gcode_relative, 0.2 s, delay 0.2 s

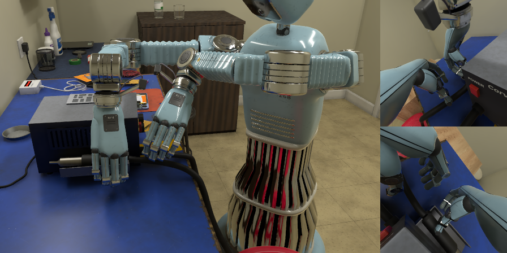R 606 -226 57, -28 -51 -81, 53 63 -58, 56, tips 15 52 128, 24 124 128, 6 124 127, -11 125 122, -28 128 106. L 522 -160 90, 4 -28 -96, -93 -36 6, 48, tips 16 -57 128, 25 -121 127, 6 -121 127, -11 -122 122, -27 -125 106. Camera 1133 356 535, -75 -50 -44, -56 83 1

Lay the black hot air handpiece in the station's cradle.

T1 G91 G1 X0.1 Y0.0 Z3.8 A0.0 B0.0 C0.0 S51.4
T1 M100 (thumb) 1.1 0.7 0.0
T2 G91 G1 X-8.5 Y6.8 Z12.9 A0.0 B0.0 C0.0 S47.7
